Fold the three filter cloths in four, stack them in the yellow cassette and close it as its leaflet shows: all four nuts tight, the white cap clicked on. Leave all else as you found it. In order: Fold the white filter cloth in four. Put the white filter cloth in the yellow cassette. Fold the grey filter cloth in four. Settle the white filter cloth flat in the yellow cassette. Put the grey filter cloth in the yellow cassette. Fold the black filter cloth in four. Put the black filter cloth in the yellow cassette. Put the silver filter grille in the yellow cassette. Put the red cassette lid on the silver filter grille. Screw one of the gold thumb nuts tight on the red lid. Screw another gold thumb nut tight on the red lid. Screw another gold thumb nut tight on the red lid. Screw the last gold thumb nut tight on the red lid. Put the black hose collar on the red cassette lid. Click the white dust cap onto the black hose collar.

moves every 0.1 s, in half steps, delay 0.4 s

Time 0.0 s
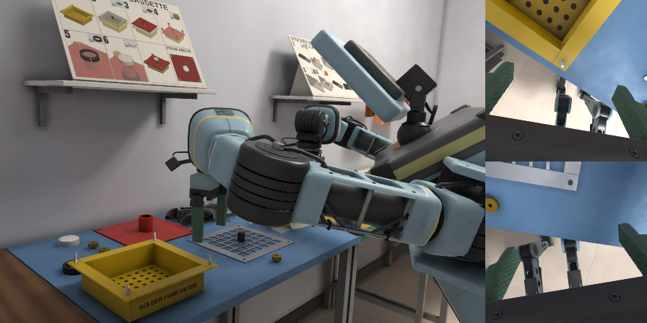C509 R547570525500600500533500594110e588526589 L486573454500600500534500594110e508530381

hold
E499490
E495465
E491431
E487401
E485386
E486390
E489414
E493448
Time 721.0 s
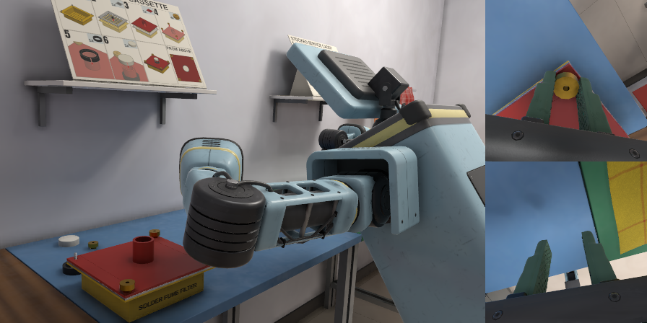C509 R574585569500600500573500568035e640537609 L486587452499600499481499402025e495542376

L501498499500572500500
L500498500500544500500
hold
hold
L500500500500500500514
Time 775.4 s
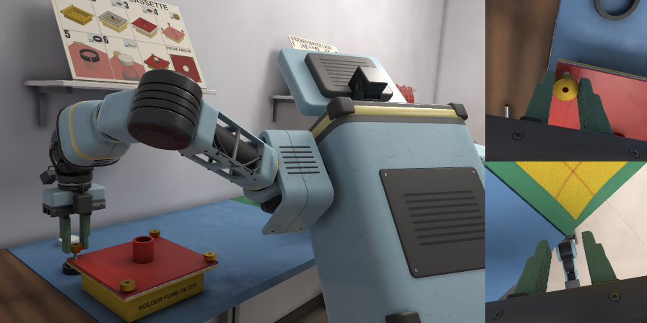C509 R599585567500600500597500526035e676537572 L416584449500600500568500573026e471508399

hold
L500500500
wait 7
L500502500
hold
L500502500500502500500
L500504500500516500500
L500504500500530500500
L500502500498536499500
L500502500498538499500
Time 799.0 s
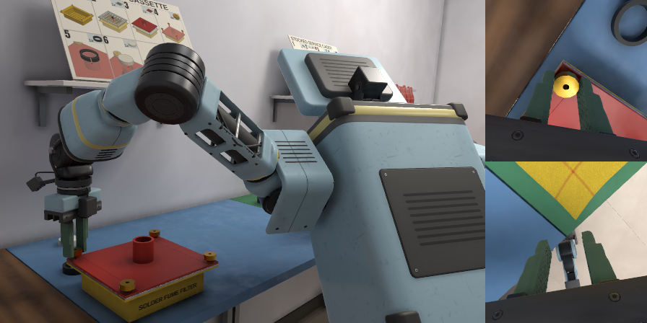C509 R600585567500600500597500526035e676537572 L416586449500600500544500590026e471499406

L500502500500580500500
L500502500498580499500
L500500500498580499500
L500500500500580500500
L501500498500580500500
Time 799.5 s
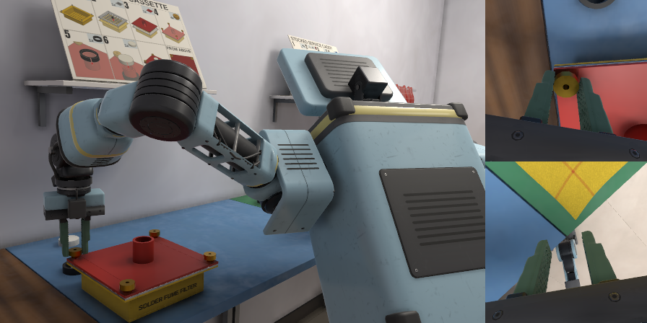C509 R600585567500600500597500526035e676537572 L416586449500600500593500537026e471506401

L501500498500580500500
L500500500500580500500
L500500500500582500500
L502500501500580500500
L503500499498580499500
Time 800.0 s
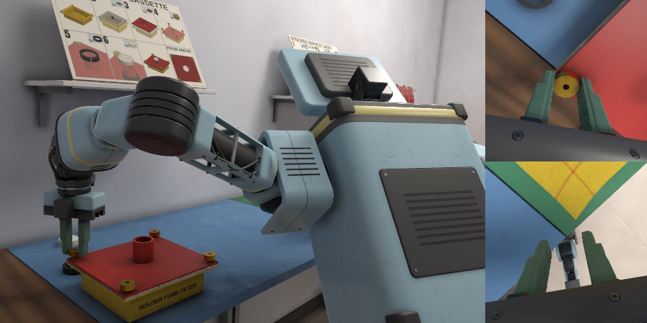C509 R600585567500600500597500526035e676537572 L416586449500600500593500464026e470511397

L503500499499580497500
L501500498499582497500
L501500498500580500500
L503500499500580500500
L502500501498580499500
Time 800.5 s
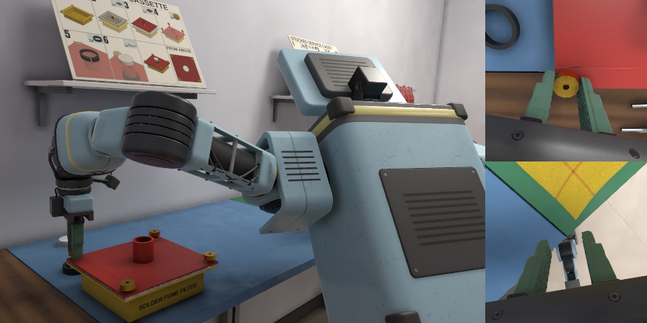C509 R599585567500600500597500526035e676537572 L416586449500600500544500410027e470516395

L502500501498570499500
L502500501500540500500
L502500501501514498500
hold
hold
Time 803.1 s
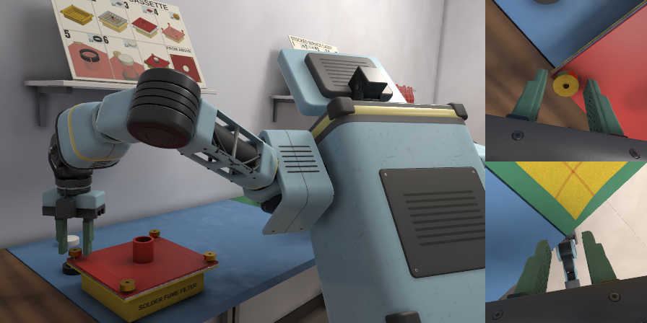C509 R599585567500600500597500526035e676537572 L416586449500600500599500512041e471506400

L500500500502400501500
L500500500502418501500
L500498500500456500500
hold
L501500498
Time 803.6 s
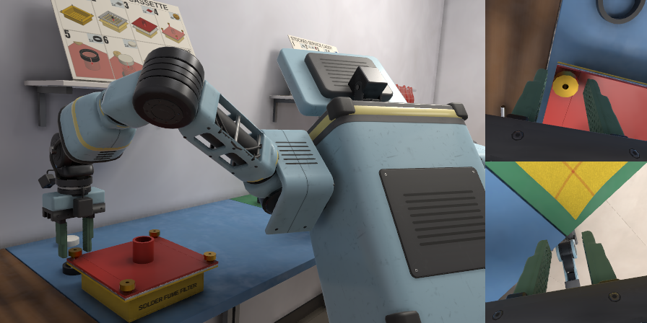C509 R599585567500600500597500526035e676537572 L416586449500600500551500586041e471498407

hold
hold
hold
L500500500500500500496
hold
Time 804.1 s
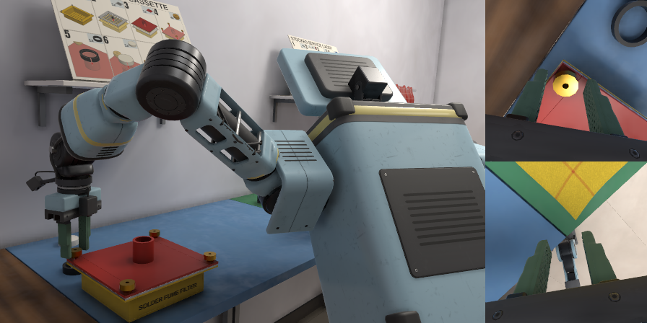C509 R599585567500600500597500526035e676537572 L416586449500600500533500594041e472496408

L500500500500500500496
hold
L500500500500500500496
hold
L500500500500500500496
hold
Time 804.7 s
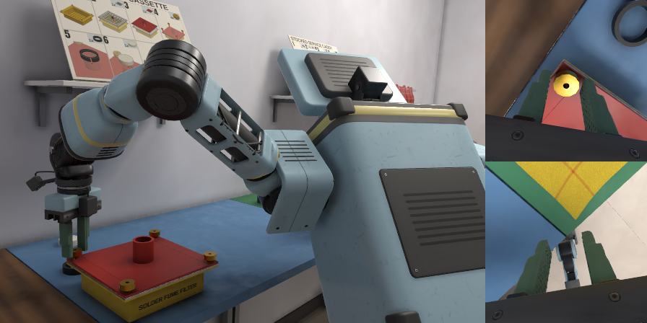C509 R599585567500600500597500526035e676537572 L416586449500600500533500594034e472496408

L500500500500500500496
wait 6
L500500500500514500500
L500500500500546500500
L500500500500570500500
L500500500500578500500
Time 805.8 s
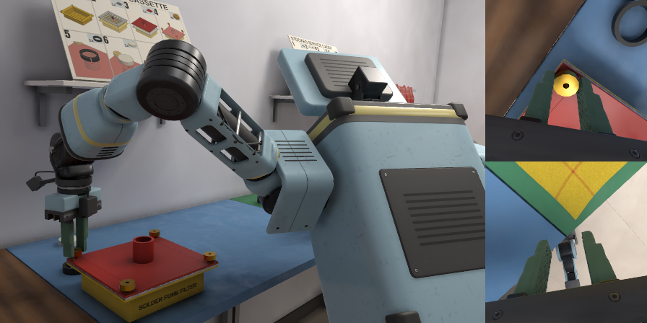C509 R599585567500600500597500526035e676537572 L416586449500600500533500594026e472496408

L500502500500580500500
L500502500500582500500
L500502500501582498500
L500500500499582497500
L500500500498580499500
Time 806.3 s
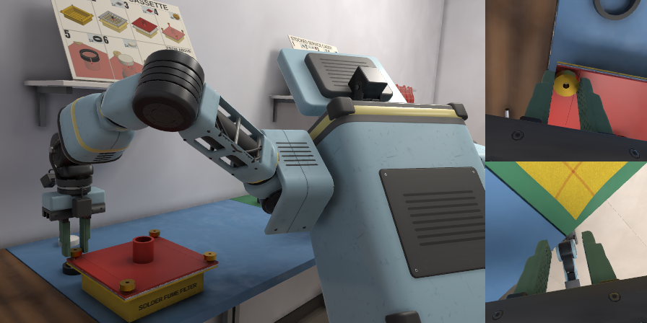C509 R599585567500600500597500526035e676537572 L416586449500600500580500560026e471502403

L500500500500580500500
L500500500500580500500
L500500500500580500500
L500500500500580500500
L500500500500580500500
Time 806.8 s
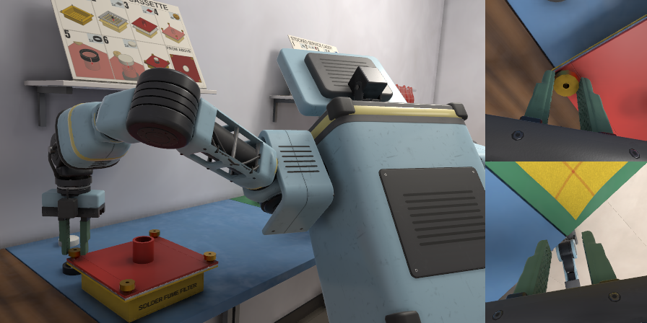C509 R599585567500600500597500526035e676537572 L416586449500600500599500489026e470509399

L500500500500580500500
L500500500501580498500
L500500500501582498500
L500500500500582500500
L500500500500580500500
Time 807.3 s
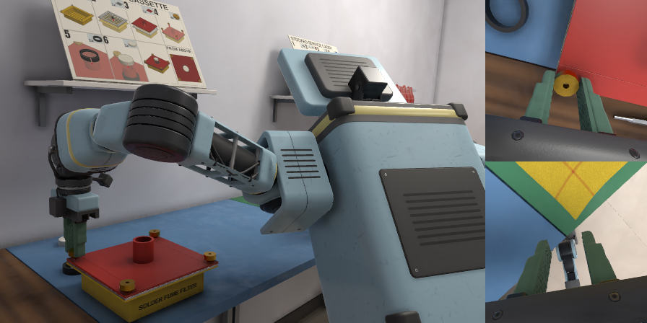C509 R599585567500600500597500526035e676537572 L416586449500600500566500425026e470514396

L502500501500580500500
L502500501500580500500
L502500501500564500500
L503500499500534500500
hold
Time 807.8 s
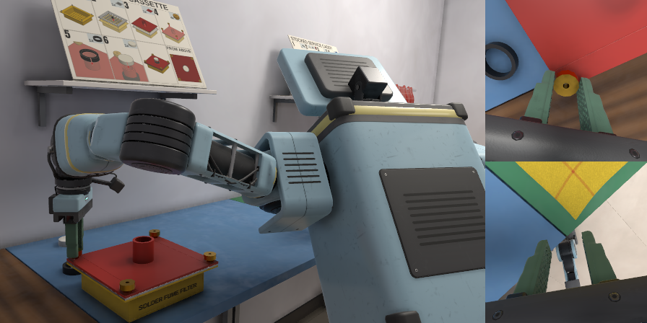C509 R599585567500600500597500526035e676537572 L416586449500600500497500400026e469518394

hold
L500500500500500500515
hold
hold
hold
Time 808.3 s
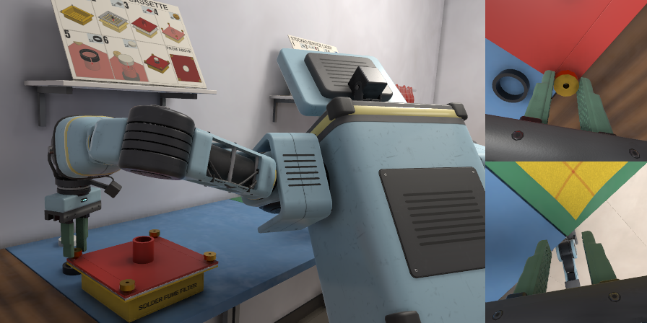C509 R599585567500600500597500526035e676537572 L416586449500600500467500406026e469520394

hold
L500500500500480500500
L500500500500442500500
L500498500500412500500
L500498500500400500500
L500500500500400500500
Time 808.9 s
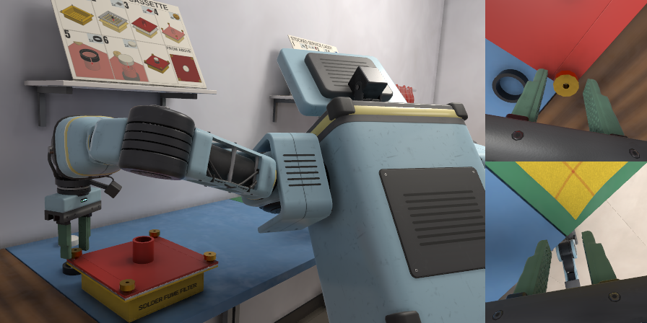C509 R599585567500600500597500526035e676537572 L416586449500600500472500404041e469519394

L500500500499398502500
L501500498499398502500
L500500500502400501500
L500500500502400501500
L500500500500400500500
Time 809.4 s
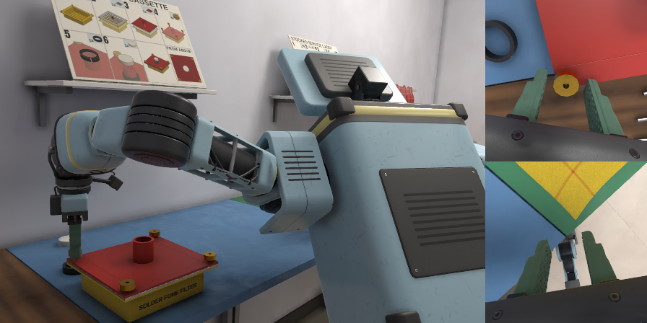C509 R599585567500600500597500526035e676537572 L416586449500600499556500417041e470513396

L500498500500398500500
L500498500500398500500
L500500500500400500500
L499500502500400500500
L499500502500400500500
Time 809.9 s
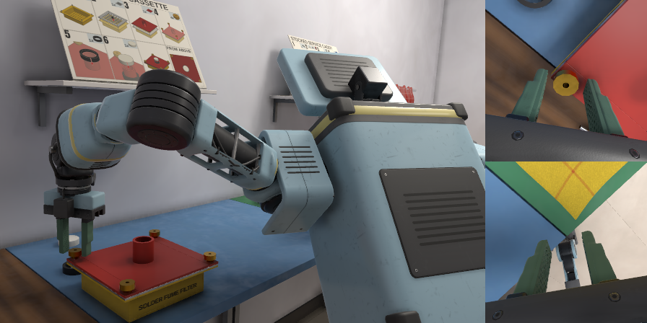C509 R599585567500600500597500526035e676537572 L416586449500600499600500496041e471506400

L500500500501400503500
L500500500501400503500
L501498498500424500500
L500500500501464498500
hold
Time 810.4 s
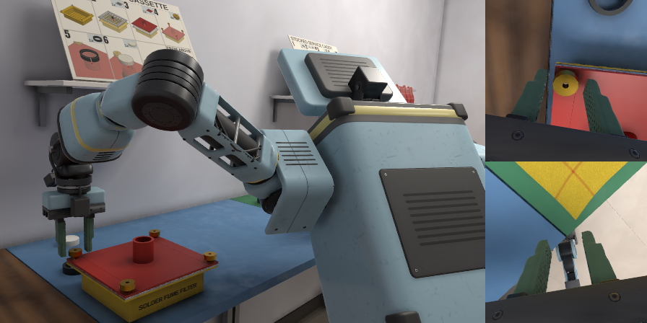C509 R599585567500600500597500526035e676537572 L416586449500600499563500578041e471499406

hold
hold
L500500500500502500496
hold
L500500500500500500496
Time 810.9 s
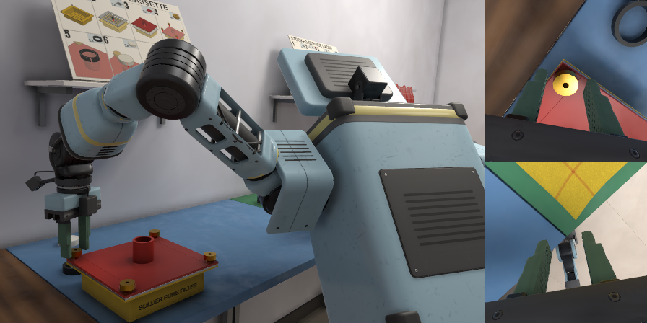C509 R599585567500600500597500526035e676537572 L416586449501600500532500595041e472496409

L500500500500500500496
L500500500500500500496
L500500500500500500496
L500500500500500500496
L500500500500500500496
L500500500500500500496
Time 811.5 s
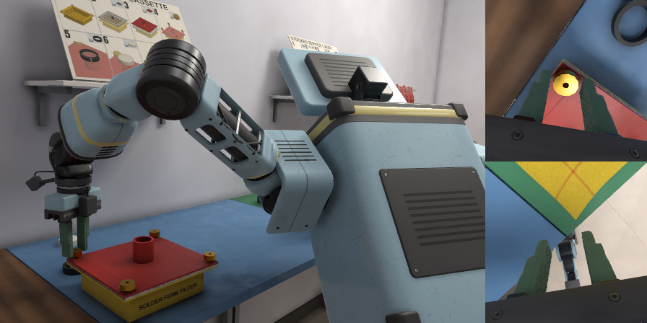C509 R599585567500600500597500526035e676537572 L416586449501600500533500594031e472496408

hold
L500500500500500500496
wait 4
L500500500500508500500
L500500500500536500500
L500500500500564500500
L500500500500578500500
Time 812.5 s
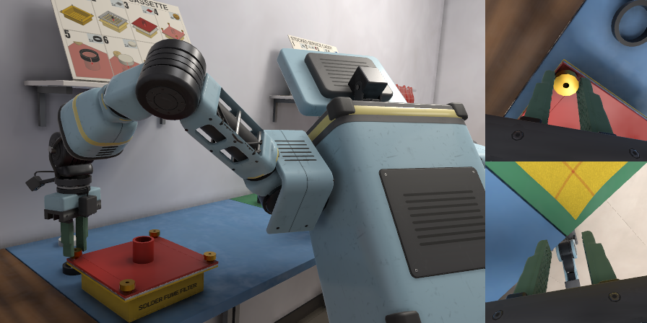C509 R599585567500600500597500526035e676537572 L416586449501600500533500594026e472496408

L500500500500580500500
L500500500500580500500
L500500500500580500500
L500500500500580500500
L500500500500580500500
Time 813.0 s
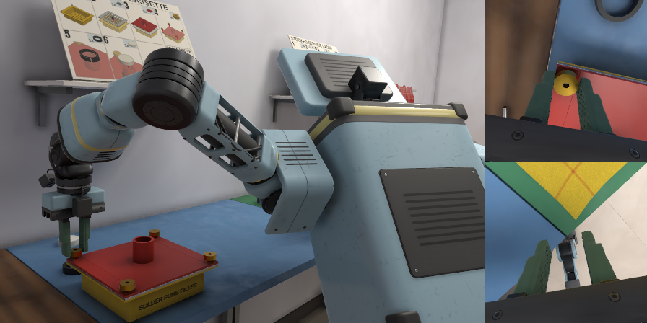C509 R599585567500600500597500526035e676537572 L416586449501600499577500563026e471501404

L500500500500580500500
L500500500500582500500
L500500500498580499500
L500500500498580499500
L500500500500582500500
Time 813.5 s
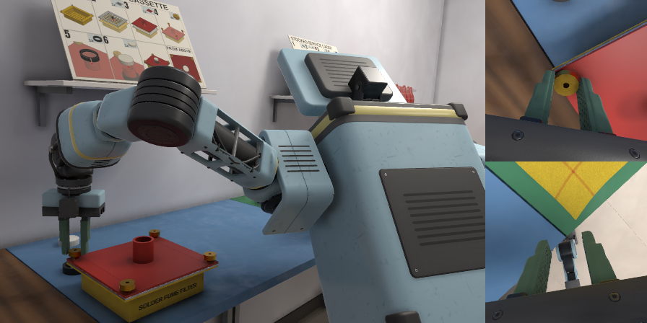C509 R599585567500600500597500526035e676537572 L416586449500600500600500494026e471508399

L500500500501580498500
L500500500500580500500
L500500500500580500500
L502500501500580500500
L503500499500580500500
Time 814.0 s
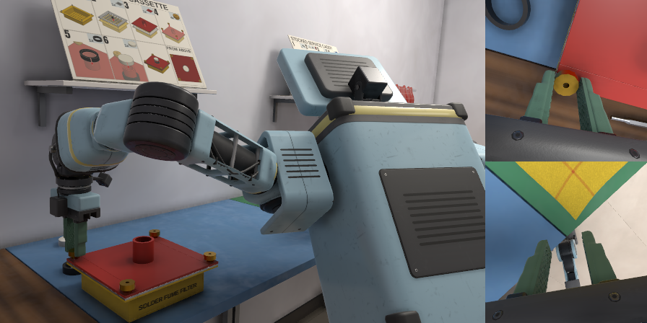C509 R599585567500600500597500526035e676537572 L416586449500600500569500427026e470513396

L503502499500580500500
L502502501501582498500
L502502501499574497500
L500500500500544500500
hold
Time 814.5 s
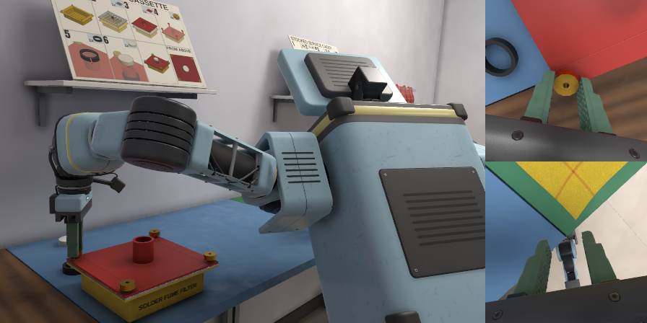C509 R599585567500600500597500526035e676537572 L416585449499600500501500400026e470518394

L500500500500502500500
hold
L500500500500500500515
hold
hold
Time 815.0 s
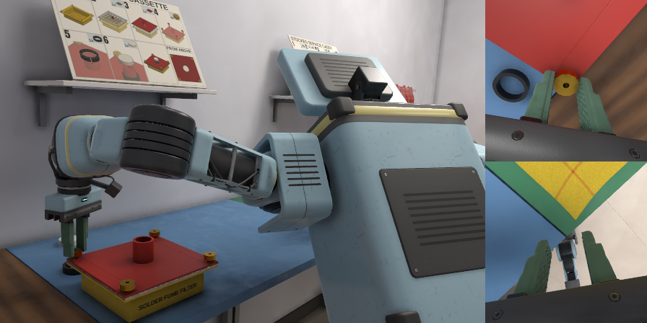C509 R600585567500600500597500526035e676537572 L416585449499600500467500406026e469519394

hold
hold
L500500500500490500500
L500500500500454500500
L500500500500418500500
L500500500500402500500
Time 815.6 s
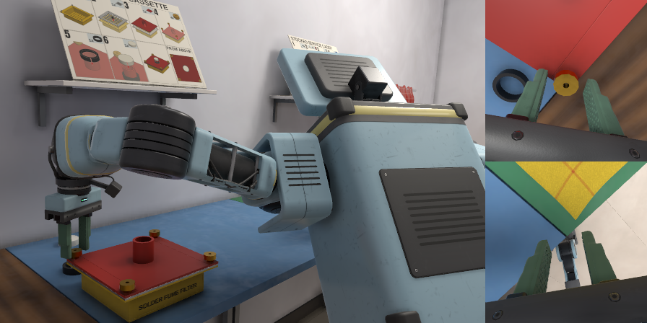C509 R599585567500600500597500526035e676537572 L416585449499600500467500406041e469519394

L500500500499400502500
L500500500499400502500
L501498498500398500500
L500498500502400501500
L500500500502400501500
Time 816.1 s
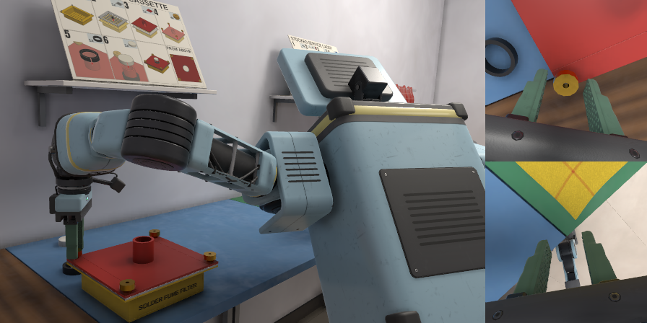C509 R599585567500600500597500526035e676537572 L416586449499600499534500406041e470515396

L500500500500400500500
L498500499500398500500
L500500500500398500500
L500500500500400500500
L500498500500400500500
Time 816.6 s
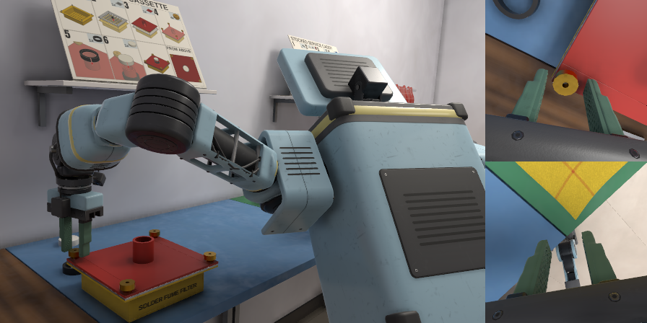C509 R599585567500600500597500526035e676537572 L416586449500600499596500471041e470508399

L500498500499400502500
L500500500499398502500
L502500501502400501500
L499500502502416501500
L500500500500452500500
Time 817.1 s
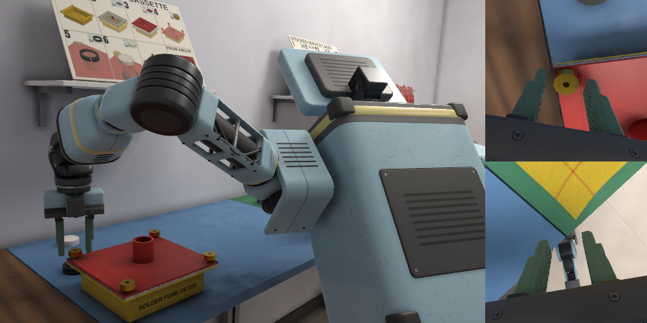C509 R599585567500600500597500526035e676537572 L416585449501600499580500560041e471500404

hold
hold
hold
hold
L500500500500500500496
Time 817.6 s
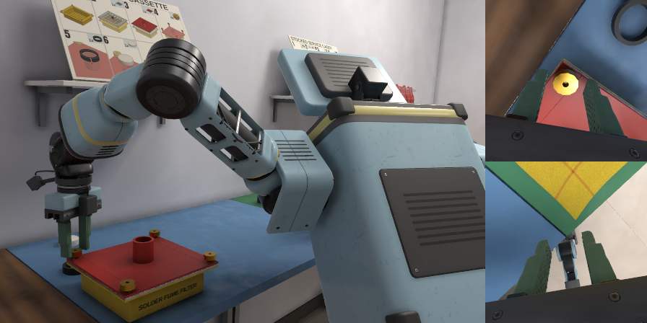C509 R599585567500600500597500526035e676537572 L416586449501600499532501595041e472496409

hold
L500500500500500500496
L500500500500500500496
L500500500500500500496
L500500500500500500496
L500500500500502500496
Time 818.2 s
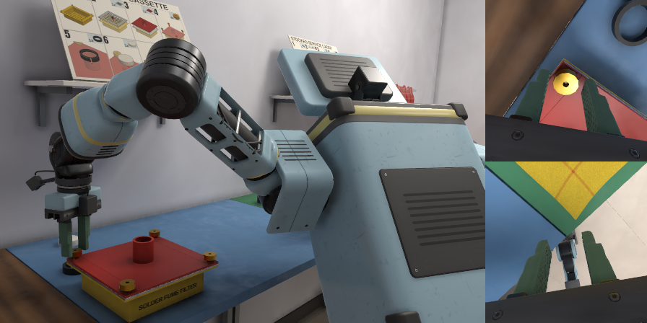C509 R599585567500600500597500526035e676537572 L416585449501600499533501595035e472496409

L500500500500502500496
L500500500500500500496
hold
L500500500500500500496
hold
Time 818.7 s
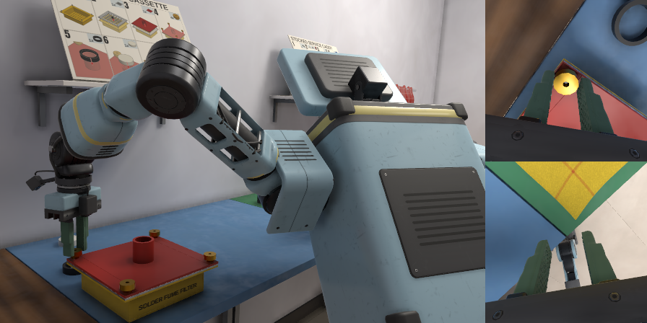C509 R599585567500600500597500526035e676537572 L416585449501600499533501594027e472496409

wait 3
L500500500500512500500
L500500500500542500500
L500500500500568500500
L498500499500578500500
L498500499500582500500
L498500499500582500500
L500500500500580500500
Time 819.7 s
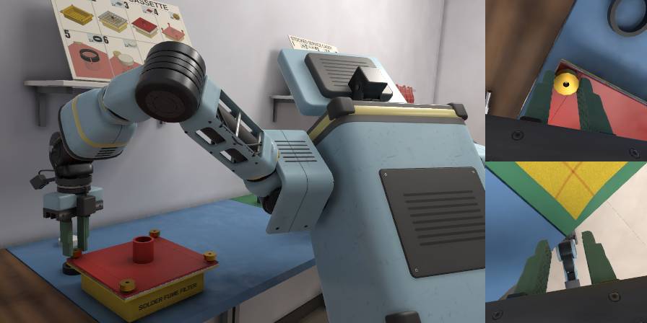C509 R599585567500600500597500526035e676537572 L416585449501600499558500582026e471498406

L500500500500580500500
L500500500498582499500
L500500500498582499500
L500500500501580498500
L500502500501580498500
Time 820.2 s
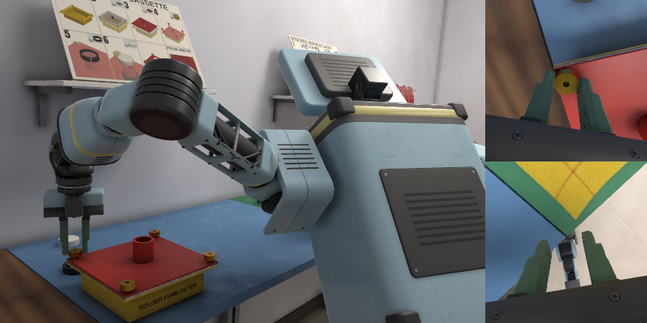C509 R599585567500600500597500526035e676537572 L416585449500600499598500521026e471505401

L500502500500580500500
L501502498500580500500
L500502500500580500500
L502500501500580500500
L502500501500582500500
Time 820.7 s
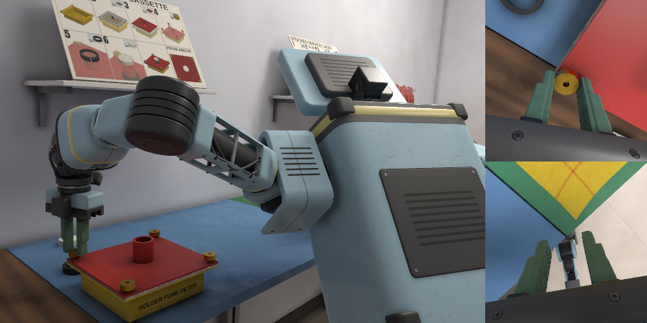C509 R600585567500600500597500526035e676537572 L416585449499600499585500448026e470511397

L502500501498580499500
L500500500498580499500
L500500500501580498500
L500500500501582498500
L502500501500568500500
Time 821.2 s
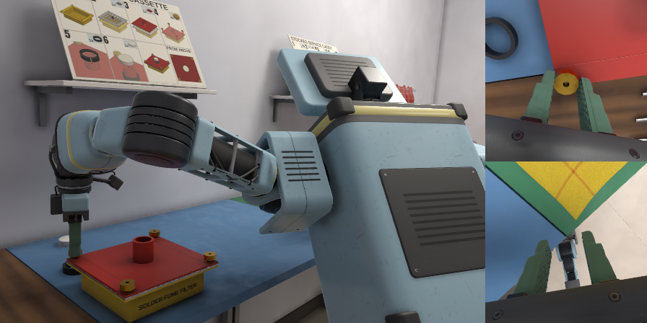C509 R599585567500600500597500526035e676537572 L416585449499600500528500404026e470516395

L502500501500538500500
hold
hold
L500500500500500500515
hold
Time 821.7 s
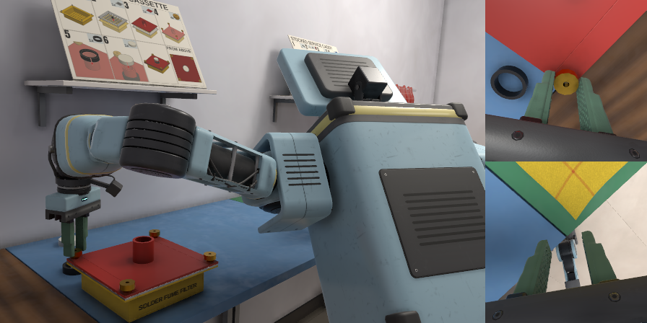C509 R599585567500600500597500526035e676537572 L416585449499600500467500405026e469519394

hold
hold
hold
L500500500500484500500
L500500500500446500500
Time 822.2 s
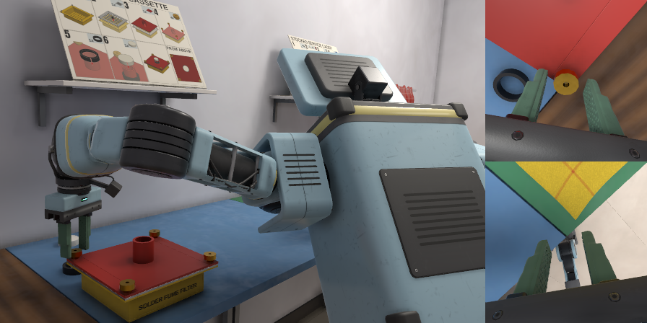C509 R599585567500600500597500526035e676537572 L416585449499600500467500406041e469519394

L500498500500414500500
L500498500500402500500
L501500498500400500500
L500500500499400502500
L500500500499398502500
L500500500502398501500
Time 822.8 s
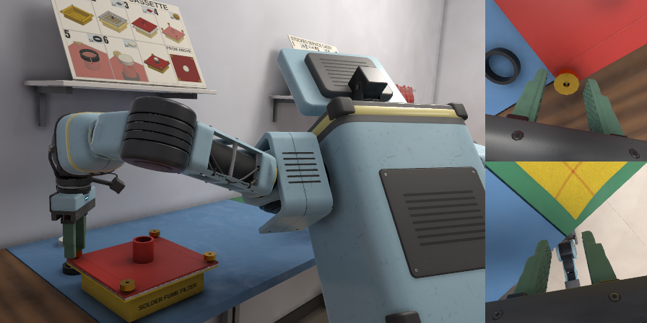C509 R600585567500600500597500526035e676537572 L416585449500600500520500402041e470516395

L500500500502400501500
L500498500500400500500
L500498500500400500500
L500500500500400500500
L500500500500398500500
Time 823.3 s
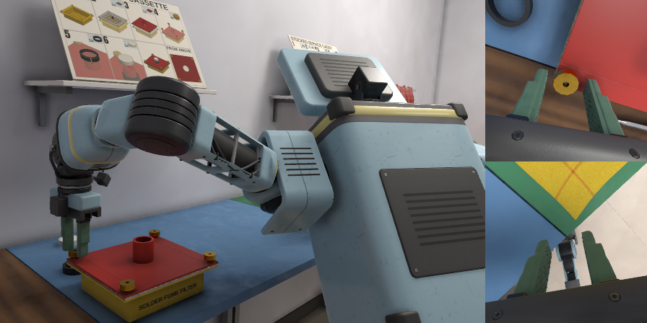C509 R599585567500600500597500526035e676537572 L416585449500600499591500458041e471509398

L500500500500400500500
L500500500500398500500
L502500501502400501500
L502500501501400503500
L500498500500422500500
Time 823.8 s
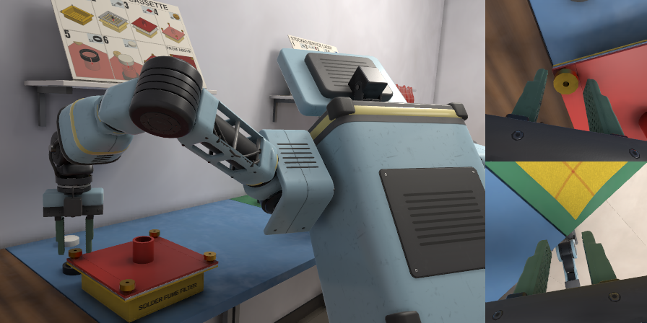C509 R599585567500600500597500526035e676537572 L416585449501600499588500548041e471502404

L500498500500462500500
L498500499500490500500
hold
hold
hold
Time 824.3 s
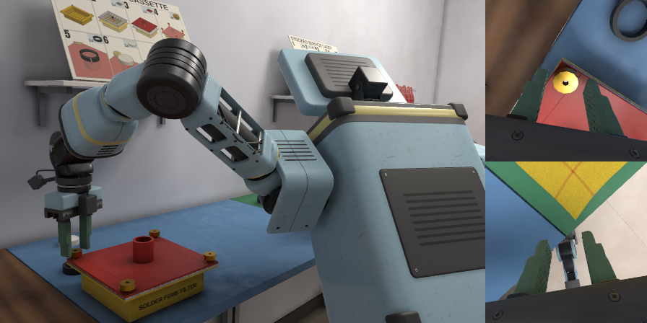C509 R600585567500600500597500526035e676537572 L416585449501600499534500594041e472495409

L500500500500500500496
hold
L500500500500500500496
hold
L500500500500500500496
hold
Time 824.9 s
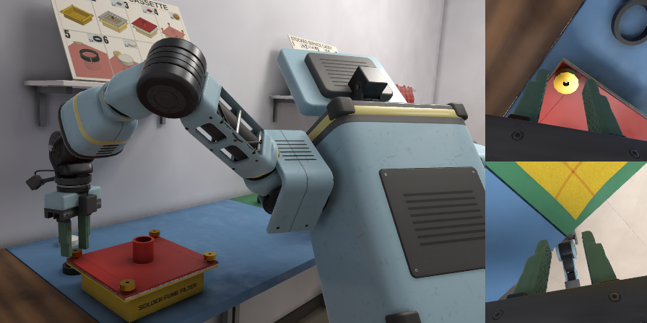C509 R599585567500600500597500526035e676537572 L416585449501600499533500594037e472495409

L500500500500500500496
hold
L500500500500500500496
hold
hold
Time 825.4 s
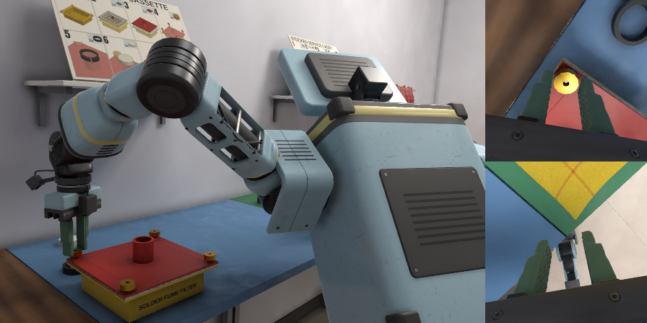C509 R599585567500600500597500526035e676537572 L416585449501600499533500594027e472495409

hold
L500500500500500500506
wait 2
L500500500500518500500
L500500500500550500500
L500500500500574500500
L500502500500580500500
L500502500500580500500
L500502500500580500500
L500500500498580499500
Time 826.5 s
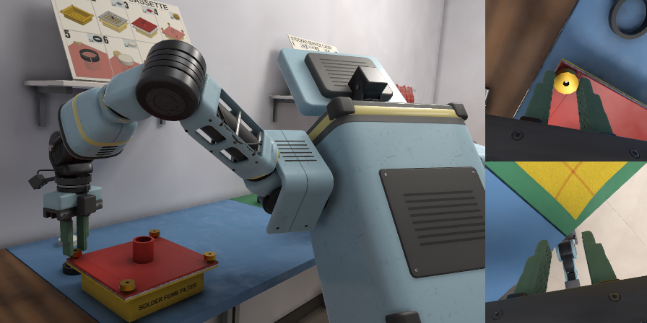C509 R599585567500600500597500526035e676537572 L416585449501600499554500584026e471499406

L500500500498582499500
L500500500500580500500
L500500500501580498500
L500500500501580498500
L500500500500580500500
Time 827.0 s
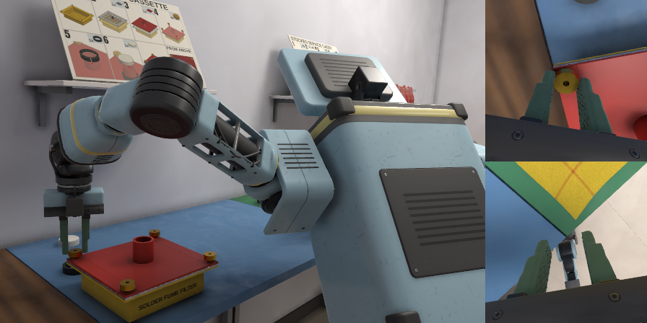C509 R599585567500600500597500526035e676537572 L416585449500600498597500524026e471505401

L500500500500580500500
L501500498500582500500
L500500500500580500500
L500500500500580500500
L502502501500580500500
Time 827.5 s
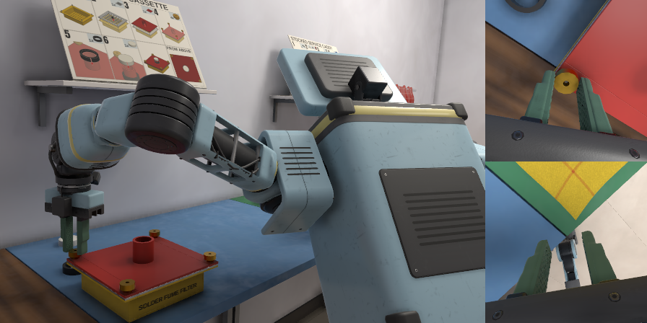C509 R599585567500600500597500526035e676537572 L416585449500600499588500452026e470511397

L502502501500582500500
L503502499500580500500
L500500500500580500500
L500500500498580499500
L500500500498562499500
